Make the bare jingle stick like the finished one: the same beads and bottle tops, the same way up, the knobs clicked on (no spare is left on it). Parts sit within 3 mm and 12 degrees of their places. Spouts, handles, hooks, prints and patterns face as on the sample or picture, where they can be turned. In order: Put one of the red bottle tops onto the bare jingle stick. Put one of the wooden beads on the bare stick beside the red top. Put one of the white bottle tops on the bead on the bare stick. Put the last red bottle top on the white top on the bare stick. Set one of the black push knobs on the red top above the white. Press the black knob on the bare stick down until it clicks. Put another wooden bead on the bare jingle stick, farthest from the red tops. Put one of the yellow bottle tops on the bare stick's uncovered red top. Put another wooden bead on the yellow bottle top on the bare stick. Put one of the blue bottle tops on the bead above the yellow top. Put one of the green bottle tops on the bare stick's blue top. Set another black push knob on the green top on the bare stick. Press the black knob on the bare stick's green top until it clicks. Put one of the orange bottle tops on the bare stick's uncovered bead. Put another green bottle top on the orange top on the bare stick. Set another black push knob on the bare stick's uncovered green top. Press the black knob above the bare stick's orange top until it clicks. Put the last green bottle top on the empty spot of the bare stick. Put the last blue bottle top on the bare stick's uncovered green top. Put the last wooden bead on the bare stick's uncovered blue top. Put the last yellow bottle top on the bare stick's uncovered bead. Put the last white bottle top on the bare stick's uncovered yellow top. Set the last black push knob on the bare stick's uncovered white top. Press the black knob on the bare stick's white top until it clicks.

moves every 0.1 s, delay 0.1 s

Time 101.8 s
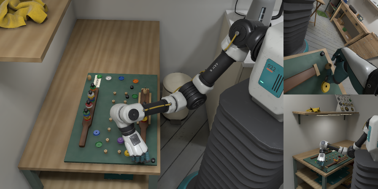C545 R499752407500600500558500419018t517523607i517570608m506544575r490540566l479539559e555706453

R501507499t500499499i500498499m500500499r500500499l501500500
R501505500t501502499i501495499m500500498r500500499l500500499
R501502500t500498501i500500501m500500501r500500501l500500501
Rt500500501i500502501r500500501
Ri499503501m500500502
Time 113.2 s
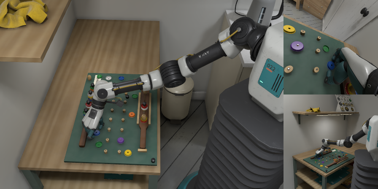C545 R448759443499600499454498411025t516519606i516574607m506544574r490540566l479539560e534689468

Rt501501500
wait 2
Rt500504501i500496501
hold
Rt500504500i500495500
Ri500495500
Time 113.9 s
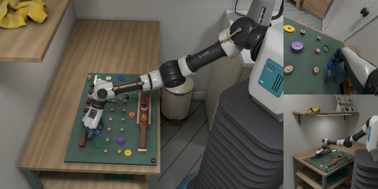C545 R448759443499600499454499411021t517522607i517571608m506544574r490540566l479539560e534689468

Ri500495500
Rt501503500i501495500
Rt501503500i501495500
Rt501504500i501495500
Rt500501500i500499500
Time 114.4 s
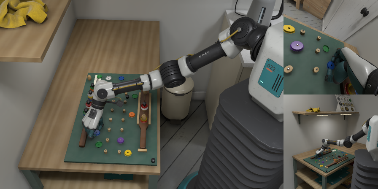C545 R448759443499600499454499411015t517524607i518566608m506544574r490540566l479539560e534688468

Rt500503499i500497499m500500498r500501498l500500498
R503498500m500500497r500500497l501500497
R503494500500499500500m500500497r500500497
R508486502500496500500m500500497r500500497l501501497
R518477505500492500500t500503499i501494498m500500497r500500497
R530473509500487500500
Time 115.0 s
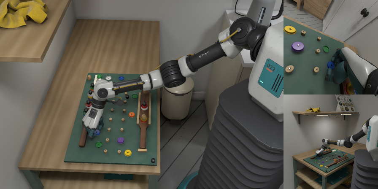C545 R450757443499600499457499410015t517525607i517566608m507544570r490540562l479540556e537690472

R540474512500483500500m500500497r500500497l500500498
R544477513500480499500
R545480513500479499500i501495498m500500497r500501498l500501498
R543483512500479499500
R543485512500479499500
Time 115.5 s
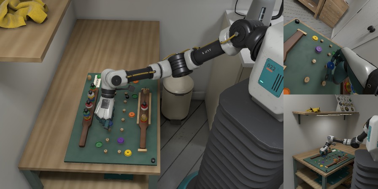C545 R468746449500600499484499401014t517525607i517566608m507544565r490541558l479541553e547691493

R542486512500479499500m500501499r499501499
R542486513500479499500
R543486513500479499500
R545485514500479499500
R545486514500481500500
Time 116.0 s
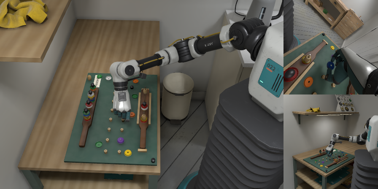C545 R488740455500600500518500402015t517525607i518566608m507545564r490541558l479541553e553681511

R541488513500484500500
R534492510500487499500
R524497506500491499500
R514501503500495499500
R506504501
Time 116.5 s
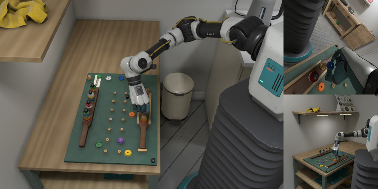C545 R504737460500600500540500408015t517525607i518566608m507545564r490541558l479541553e555666523

R502503500
hold
hold
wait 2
R500499499
R499500499
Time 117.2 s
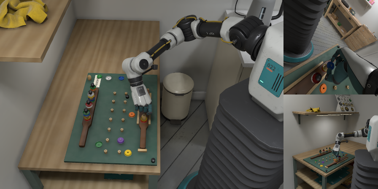C545 R505738461501600500541500409015t517525607i518566608m507545564r490541558l479541553e555667522

hold
hold
R500498499
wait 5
R501500498
R501500496
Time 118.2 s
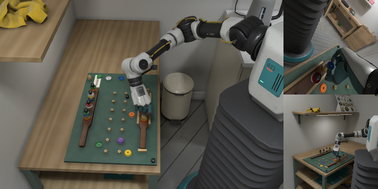C545 R504738461501600500541500409015t517525607i518566608m507545564r490541558l479541553e555668522

R501501496
R500500497
R500500498
hold
hold
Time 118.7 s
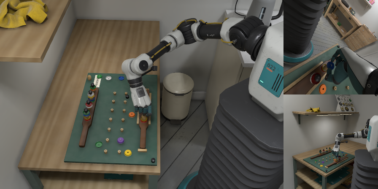C545 R504739460501600500541500409015t517525607i518566608m507545564r490541558l479541553e556670521

hold
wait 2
Rt499504497
hold
hold
R501500498
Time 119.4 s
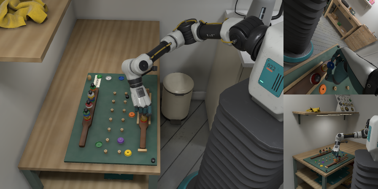C545 R504739460501600500541500409015t517526607i517567608m507545564r490541558l479541553e556670521

R500501497
R500502497
hold
R500501498
R500501497
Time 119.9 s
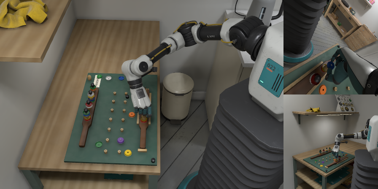C545 R504740459501600500541500409015t517526607i517567608m507545564r490541558l479541553e556673520

hold
R500501498
R501503499
R501505499
R501510499
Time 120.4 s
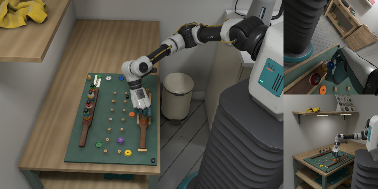C545 R504742459501600500541500409015t517526606i517567608m507545564r490541558l479541553e557675519

R500511499
R500509499
R501504499
hold
R501499499
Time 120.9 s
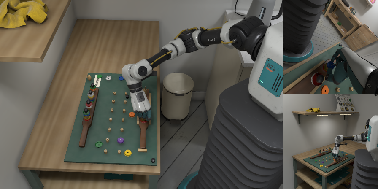C545 R504746459501600500541500409015t517526606i517567608m507545564r490541558l479541553e558679516

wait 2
Rt500501499i501497499
Rt500501500i500499500
Rt500498500i500502500
Rt499495501i499505500
Rt499493501i499508500m500499502r500500502l500500502
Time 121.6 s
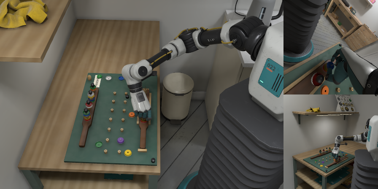C545 R504746459501600500541500409016t517525606i518568608m507545564r490541558l479541553e558679516

Rt500495500m500499505r500498503
Ri499503499m500500506r500499506l501497503
Rm500500506l501498503
Rm500500505l500499504
Rm500499504r500500502
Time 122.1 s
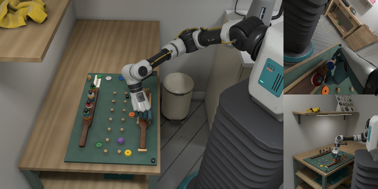C545 R504746459501600500541500409025t516519607i516574607m507544571r490540564l479539557e558679516

R500496499m500500503r500500502
R500491499l501500501
R494489496500502500500
R486492490500505500500
R474498482500510500500m500500499
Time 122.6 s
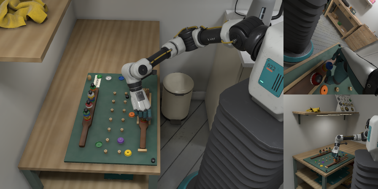C545 R503743458501600500539500408025t516519607i516574607m507544575r490540566l479539559e557679516

R465503476500514500500
R460506473500518501500
R459507472500519501500
R460507473500520501500
R461507475500520501500
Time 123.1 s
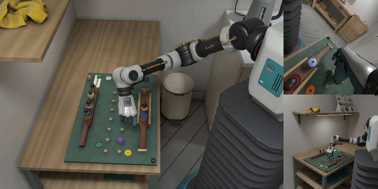C545 R486746447501600500515500401025t516519607i516574607m507544574r490540566l479539559e552693496

R462507476500520501500
R461507476500520501500
R460508474500520501500
R460508474501519501500
R462508475501518501500
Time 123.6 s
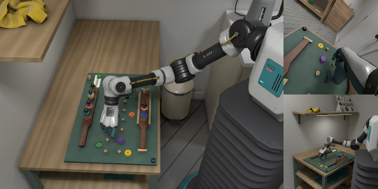C545 R467750435501600499483499401025t516519607i516574607m507544574r490540566l479539559e544696476

R465506478501515501500
R473505483500511501500
R481502488500508502500
R490501494
hold
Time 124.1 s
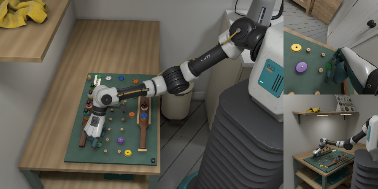C545 R453753426500600499464500407025t516519607i516574607m507544574r490540566l479539559e537692462

hold
hold
hold
R501498500
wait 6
R503497500
hold
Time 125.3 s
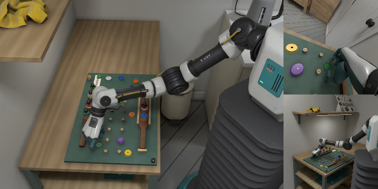C545 R452753426500600499463499407025t516519607i516574607m507544574r490540566l479539559e537692462

hold
R501498500
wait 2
R501501500
R502505500
R502508500
